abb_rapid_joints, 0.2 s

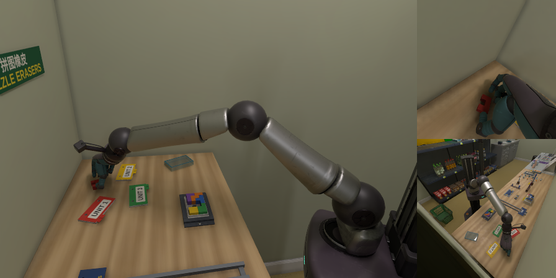R joints -8 58 2 48 -32 38 70, 829 89 13, 21 21 -96, 80 -60 5, 30, tips 16 16 107, 16 78 108, 6 43 74, -10 40 66, -22 39 60. Torso joints 545. Base. Camera 227 640 512, 32 -85 -41, -93 -37 4
MoveAbsJ [-8.4,57.6,2.4,48.4,-32.0,38.4,70.3], vmax, fine, tool0;
g_MoveTo 30.5;
Set_thumb [15.9,15.5,107.0];
Set_index [15.9,78.5,107.7];
Set_middle [6.2,43.5,74.3];
Set_ring [-9.7,40.2,66.2];
Set_little [-21.6,39.0,59.5];
Set_torso [545.3];
Set_base [0.0,0.0,0.0];

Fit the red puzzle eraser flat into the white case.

MoveAbsJ [-7.9,58.0,3.4,49.2,-34.1,37.5,71.9], vmax, fine, tool0;
g_MoveTo 30.6;
Set_thumb [16.0,16.0,106.6];
Set_index [16.2,77.8,107.7];
Set_middle [6.2,43.3,73.6];
Set_ring [-9.7,40.2,65.6];
Set_little [-21.4,39.0,59.6];
Set_base [-0.2,-0.1,0.0];
